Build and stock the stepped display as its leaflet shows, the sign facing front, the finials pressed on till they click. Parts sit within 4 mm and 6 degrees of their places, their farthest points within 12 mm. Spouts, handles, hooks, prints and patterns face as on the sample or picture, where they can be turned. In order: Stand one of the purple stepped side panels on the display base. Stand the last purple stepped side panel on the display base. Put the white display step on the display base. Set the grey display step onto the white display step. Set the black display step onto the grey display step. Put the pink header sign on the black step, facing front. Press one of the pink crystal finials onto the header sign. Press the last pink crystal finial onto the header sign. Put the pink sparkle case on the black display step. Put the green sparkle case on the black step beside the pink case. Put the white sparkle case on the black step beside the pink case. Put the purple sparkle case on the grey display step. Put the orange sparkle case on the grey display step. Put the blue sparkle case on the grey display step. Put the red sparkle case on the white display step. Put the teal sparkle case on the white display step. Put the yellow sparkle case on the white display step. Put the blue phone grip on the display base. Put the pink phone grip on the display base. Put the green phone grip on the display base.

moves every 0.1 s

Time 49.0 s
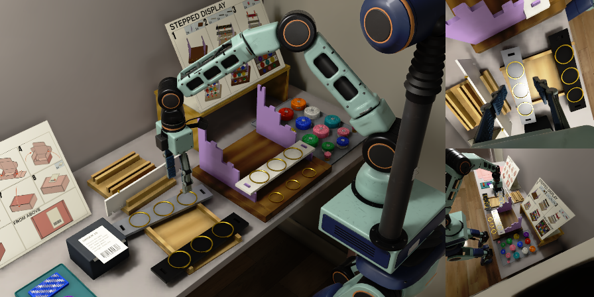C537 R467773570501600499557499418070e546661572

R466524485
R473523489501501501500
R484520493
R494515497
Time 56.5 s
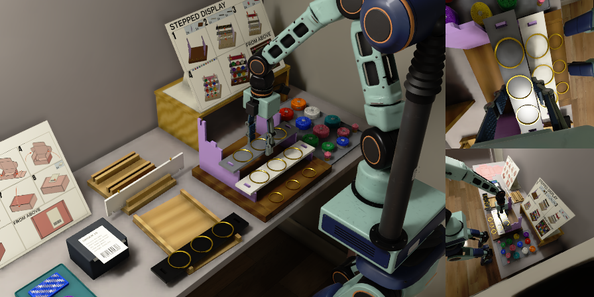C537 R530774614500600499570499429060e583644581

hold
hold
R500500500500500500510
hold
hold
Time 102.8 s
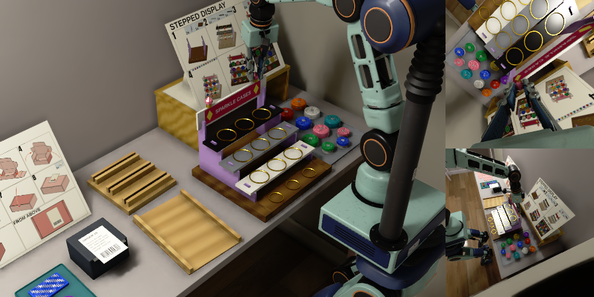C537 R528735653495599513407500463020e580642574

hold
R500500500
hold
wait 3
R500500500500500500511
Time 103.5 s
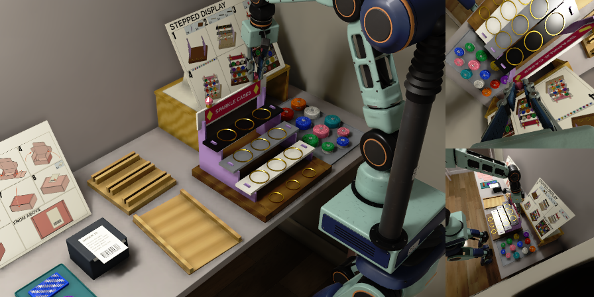C537 R528735653495599513407500463020e580642574

hold
hold
hold
hold
hold
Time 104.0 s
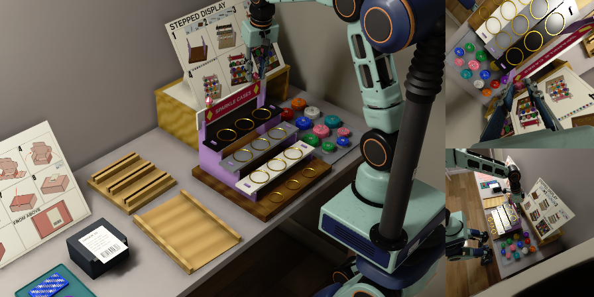C537 R528735653495599513407500463031e580642574

R500493500
R500485499500500500536
R500479499
R501477500500501500500
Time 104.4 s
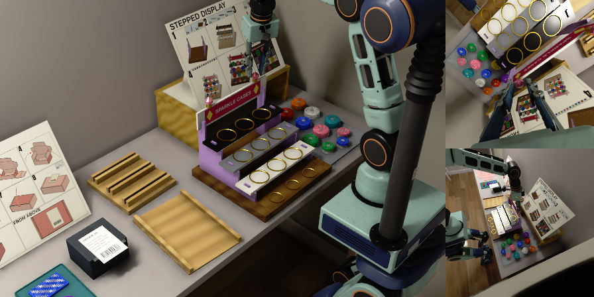C537 R528729652495599513407500463037e581641573

R503477501500503500500
R507480501499506500500
R512488502499510500500
R516495504499514500500
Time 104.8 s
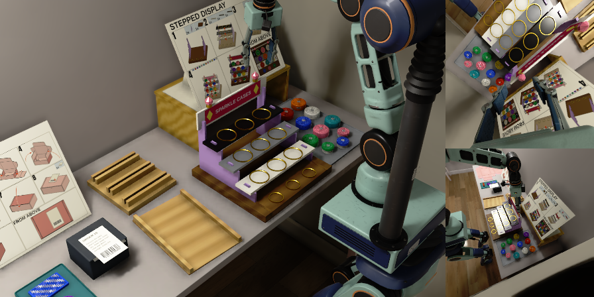C537 R531721653496599513404500472067e582640571

R519503504498516500500
R521507504498518500500
R522509505499518500500
R522510504499518500500
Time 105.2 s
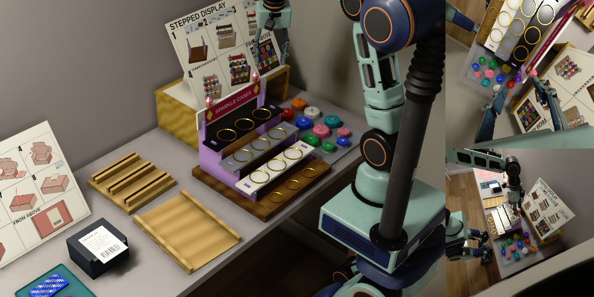C537 R540723654499599511400499498067e584640571

R521511504498518500500
R521513504498518500500
R521513504499518500500
R522514504499518500500
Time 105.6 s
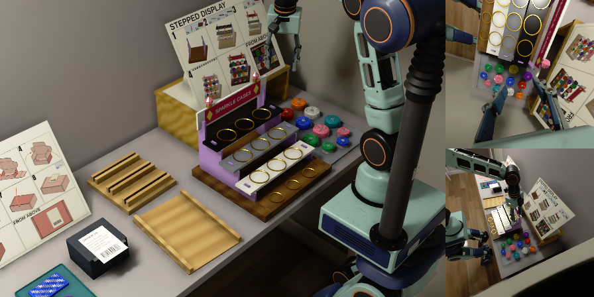C537 R549729656501600509403499525067e585640572

R521514504499518500500
R521516504498518500500
R521517504498518500500
R522518505499518501500
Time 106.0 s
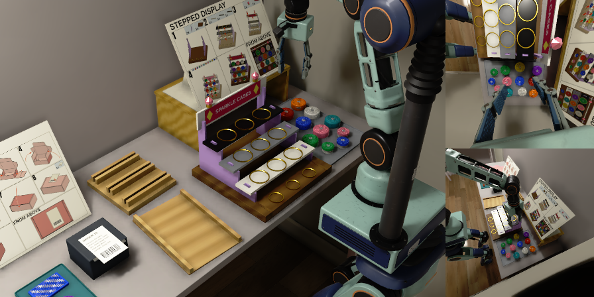C537 R558735658503600506414500551067e585640574

R522520504499518501500
R522521504499519501500
R521523504499518501500
R521524504499518501500
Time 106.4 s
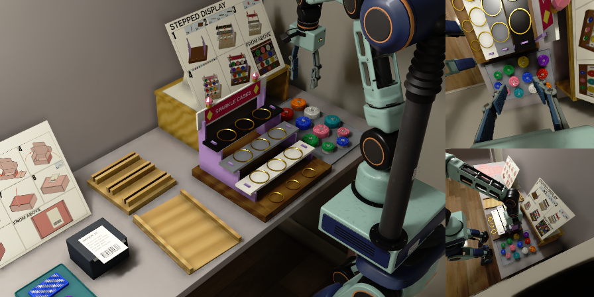C537 R568745659502600504431499573067e585642577

R521526504499518500500
R521529505499518501500
R521533505500518501500
R522536504500518501500
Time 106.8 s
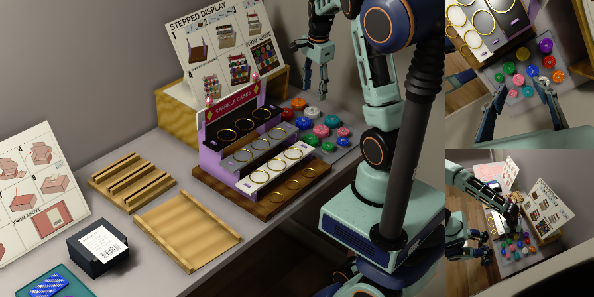C537 R577758661502600501454499589067e584645583

R519542503499516501500
R517547504500514501500
R512545503500510500500
R507539501500506500500
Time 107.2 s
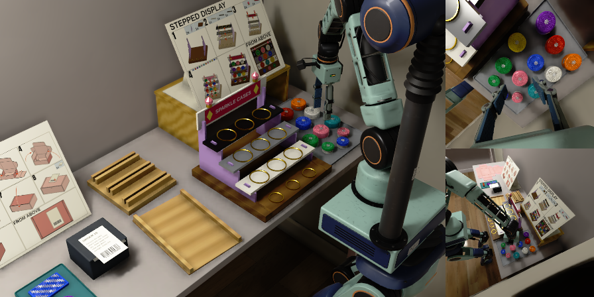C537 R585777662500600500474500596067e583652594

R503529501
R502519500
R500509500
hold
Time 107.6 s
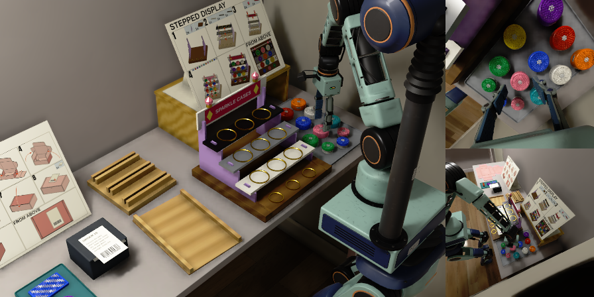C537 R585787662500600500476500597067e582656598

hold
R500500500
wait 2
R500506500
R500512501
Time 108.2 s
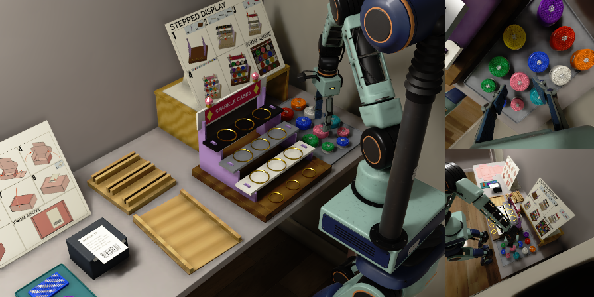C537 R585788662500600500475500597067e582656599

R501516501
R501517500
R500515500
R500510500
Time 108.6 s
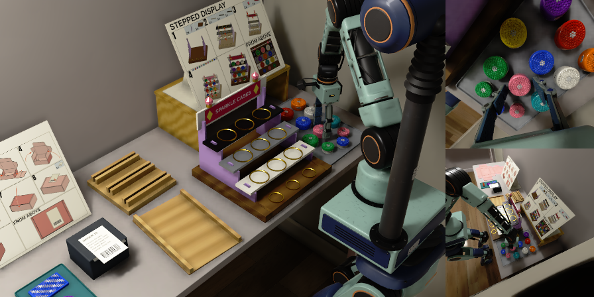C537 R586795663500600500475500597067e581660603

R500505500
hold
hold
R500500500500500499483
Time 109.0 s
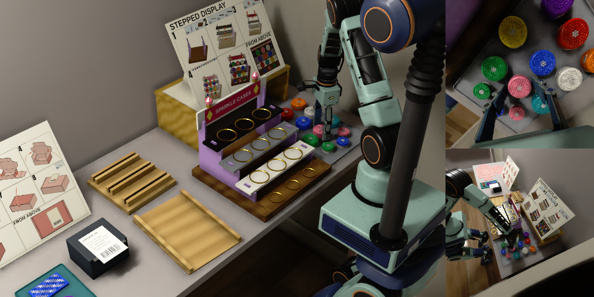C537 R585796663500600500475500597067e581660603

hold
R499500500500500500500
hold
hold
hold
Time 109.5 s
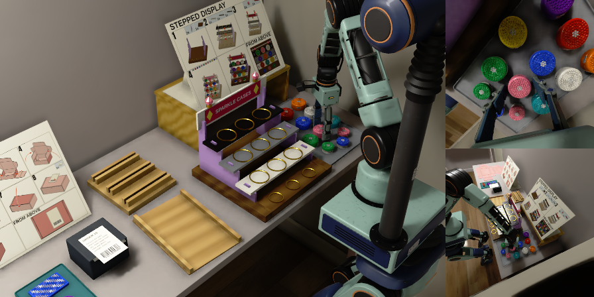C537 R585796663501600500475500597067e581660603

hold
hold
hold
hold
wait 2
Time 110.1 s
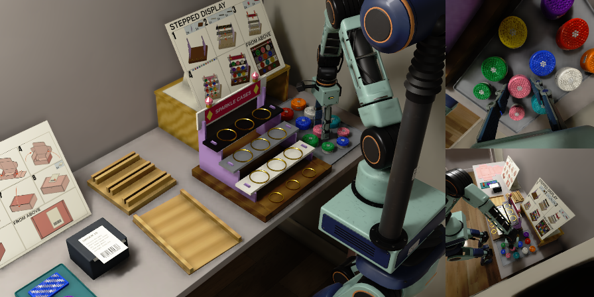C537 R585796663501600500475500597054e581660603

R500491500
R500481500
R499469500
R498462499500498500500
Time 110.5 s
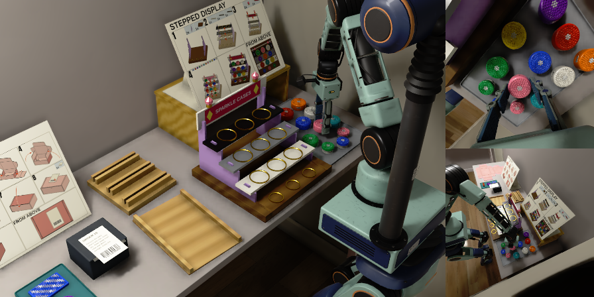C537 R585788663501600500475500597054e581656599

R493455496500494500500
R488453493499489500500
R484460490499485500500
R481468490499483500500
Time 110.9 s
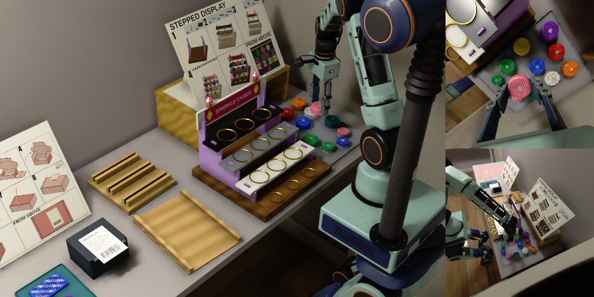C537 R581769660500600501461500592054e583648588

R480475489500482500500
R480479489500481500500
R481484489499481500500
R480486489499481500500
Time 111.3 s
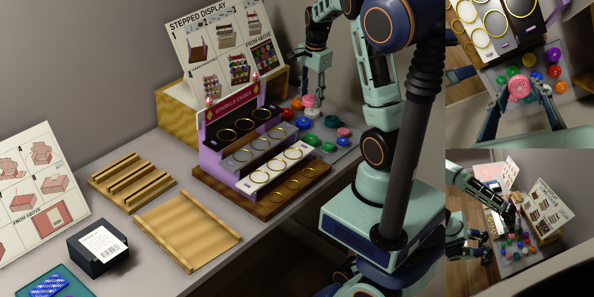C537 R572759655501600500437500577054e584643581

R480488489500482500500
R481489489500482500500
R481490489499482500500
R480491490499482500500
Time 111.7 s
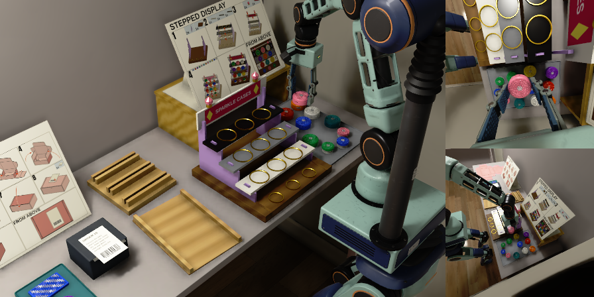C537 R563754651501600500418501557054e584641576

R480492490500482500500
R481492489500482500500
R481493488500482501500
R480494489500482501500
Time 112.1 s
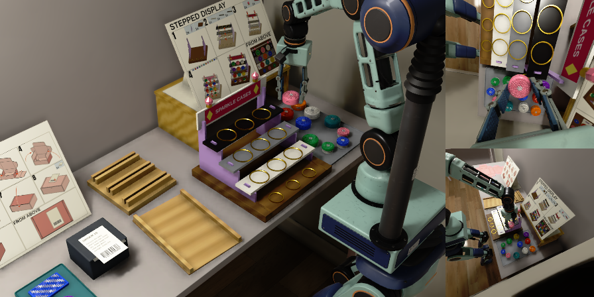C537 R555751646501600501405500532054e584640573

R480495489499482500500
R481496490499482500500
R481497490500482500500
R481497489500481500500
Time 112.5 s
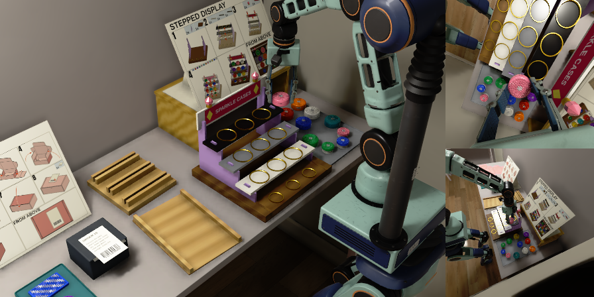C537 R546749642501600500400500505054e583640572

R480498489500481500500
R481499489500482500500
R481499490500482500500
R481500489500482501500
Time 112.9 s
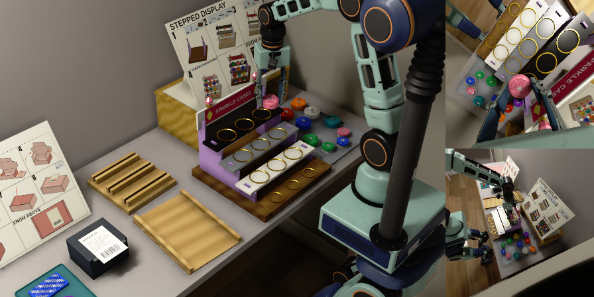C537 R537748637501600501403501476054e582640571

R481501489500482501500
R481501489500482500500
R480502489500482500500
R480503489500482500500
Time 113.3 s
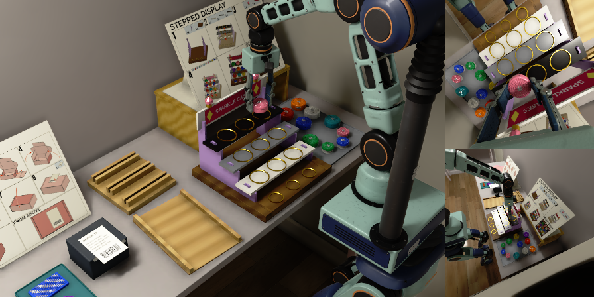C537 R528749632500600501413501450054e580641571

R481502490500482500500
R482502490500482500500
R484505491500485500500
R487509492499488501500
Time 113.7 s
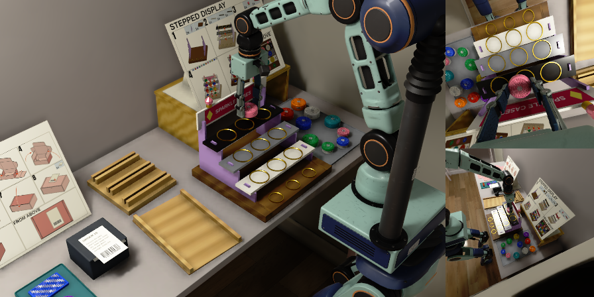C537 R520750628500600501429501430054e577642572

R492512495499492501500
R496512498500496500500
R498508499
hold
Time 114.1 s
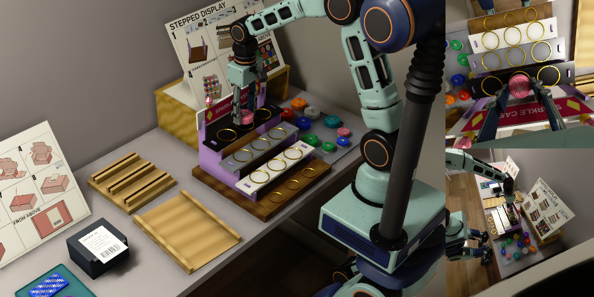C537 R518755627500600500435500424054e575643574

hold
hold
R501503499
R502507499
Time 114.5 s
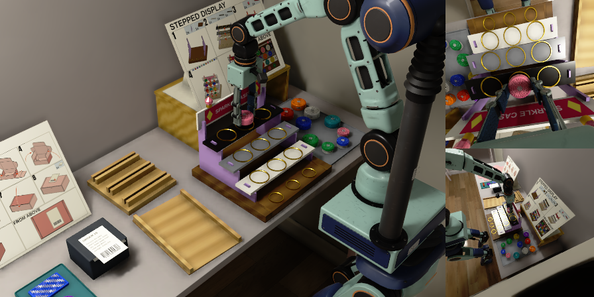C537 R518756626500600500435500424054e575643574

R502508499
R501506500
R500503500
R500501500500500500510
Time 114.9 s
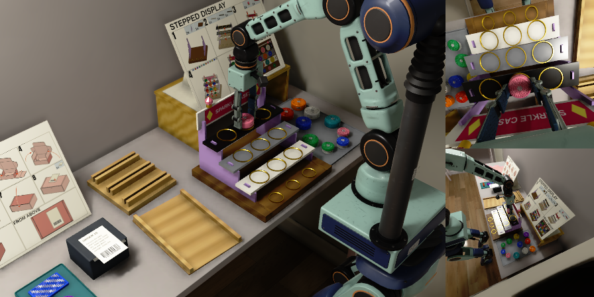C537 R518758626500600500435500424054e574644575

hold
hold
hold
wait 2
R500492500
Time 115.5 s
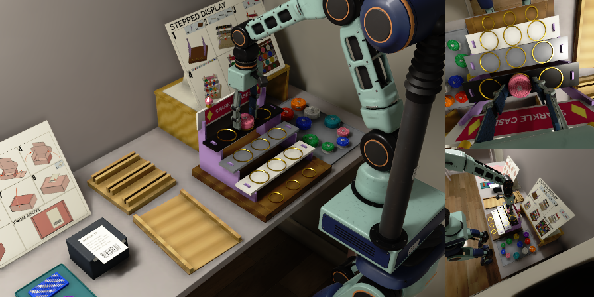C537 R518758626500600500435500424064e574644575

R500484500500500500504
R503479501
R508480503
R518483508500501500500
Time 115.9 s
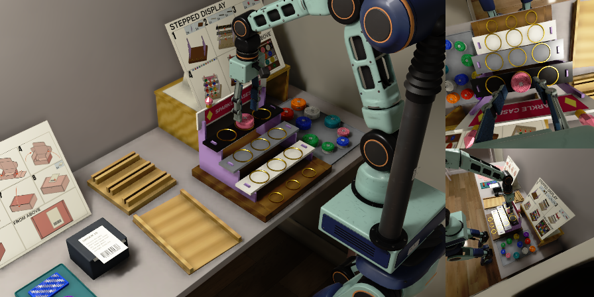C537 R520750627500600500435500424068e578642572

R529486513500502500500
R538488517500503500500
R545489519500503500500
R547494520499503500500
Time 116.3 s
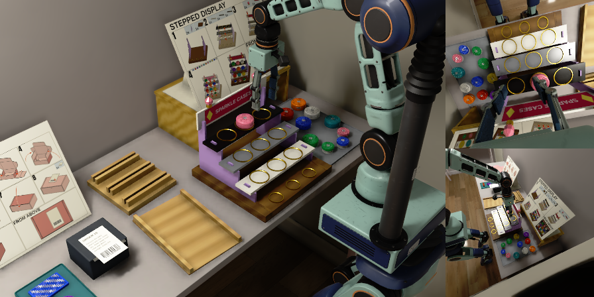C537 R536745633500600501432500427068e585639569

R546499520500503500500
R546508520500503500500
R545514519500503500500
R543522518500503499500
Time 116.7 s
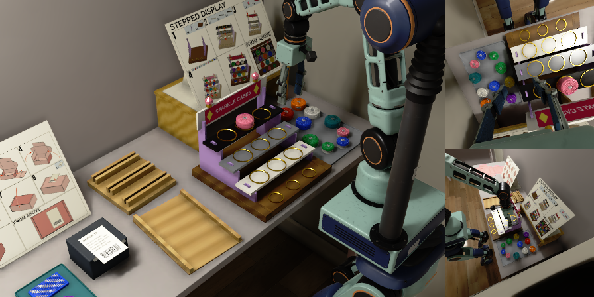C537 R556747642499600500429499430068e590638570

R539528517
R533536515500502499500e504508521
R527542512e503510525
R518547508
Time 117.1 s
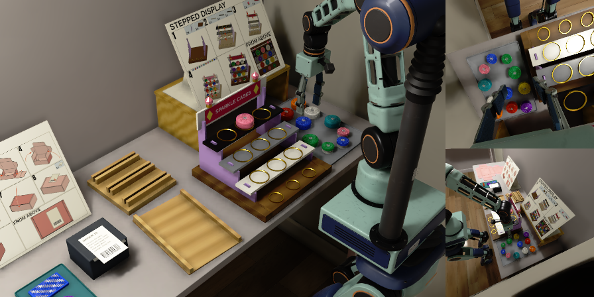C537 R571763648499600499427499432068e592641579

R510548504501501500500
R505545501
R502538501
R500528500
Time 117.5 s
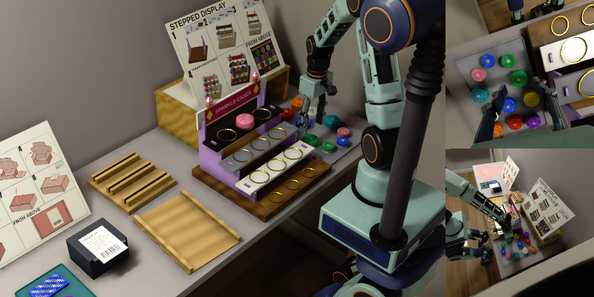C537 R574782649499600500426499433068e590648590

R499518500
R499508500
hold
hold
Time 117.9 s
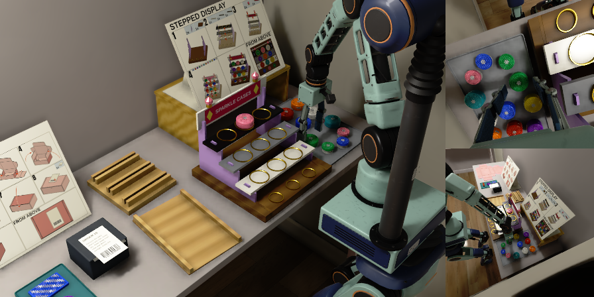C537 R574787649499600500426499433068e589650593

hold
R501509501500500499500
R502518501
R501520501
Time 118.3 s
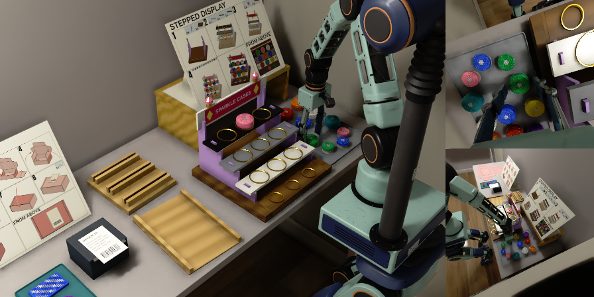C537 R574792649500600500426500432068e588652596

R501516501
R500509500
hold
hold
